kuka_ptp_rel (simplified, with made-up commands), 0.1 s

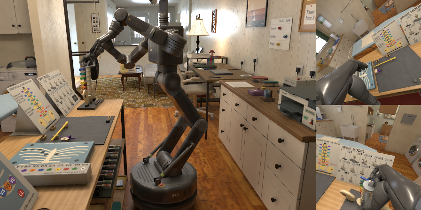R joints 33 44 -20 117 40 -82 65, 492 -247 1049, 18 43 -88, 93 -36 2, 25, tips 16 19 107, 16 75 108, 6 43 68, -10 42 59, -22 41 53. L joints 70 74 -44 116 73 -88 36, 419 347 1171, -1 4 -100, -100 0 1, 96, tips 15 12 123, 21 -106 124, 4 -106 125, -13 -107 122, -28 -104 102. Torso joints 367. Base. Camera 552 1726 1297, -28 -92 -27, -96 29 -2

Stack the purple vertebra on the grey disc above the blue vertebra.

R: PTP_REL {A1 0.04, A2 0.02, A3 0.03, A4 -0.04, A5 0.06, A6 -0.01, A7 -0.04}
R: GRIP(25.9)
